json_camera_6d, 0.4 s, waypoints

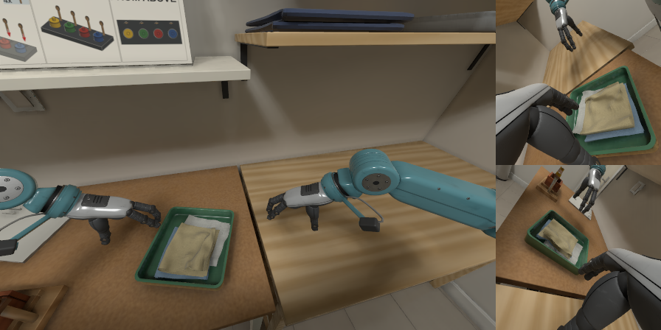R 118 149 442, -5 78 63, -96 -22 19, 96, tips 15 -13 123, 21 105 124, 4 106 125. L -293 167 419, 7 77 63, -92 30 -27, 96, tips 15 12 122, 21 -104 125, 4 -106 125. Base. Head -12 38. Camera 535, 0 -79 -62
{"right": {"position": [0.118, 0.149, 0.442], "rotation": [-0.288, 0.591, -0.753, -0.956, -0.222, 0.191], "gripper": 0.096, "thumb": [0.015, -0.013, 0.123], "index": [0.021, 0.105, 0.124], "middle": [0.004, 0.106, 0.125]}, "left": {"position": [-0.293, 0.167, 0.419], "rotation": [0.395, 0.562, -0.727, -0.916, 0.300, -0.266], "gripper": 0.096, "thumb": [0.015, 0.012, 0.122], "index": [0.021, -0.104, 0.125], "middle": [0.004, -0.106, 0.125]}, "base": [0.000, 0.000, 0.000], "head": [-0.209, 0.664]}

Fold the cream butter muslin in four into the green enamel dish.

{"right": {"position": [0.118, 0.149, 0.442], "rotation": [-0.288, 0.591, -0.753, -0.956, -0.222, 0.191], "gripper": 0.096, "thumb": [0.015, -0.012, 0.123], "index": [0.021, 0.105, 0.125], "middle": [0.004, 0.107, 0.125]}, "left": {"position": [-0.159, 0.145, 0.496], "rotation": [0.121, 0.606, -0.786, -0.948, 0.304, 0.089], "gripper": 0.096, "thumb": [0.015, 0.012, 0.124], "index": [0.021, -0.105, 0.125], "middle": [0.004, -0.106, 0.125]}, "base": [0.000, 0.000, 0.000], "head": [-0.212, 0.664]}
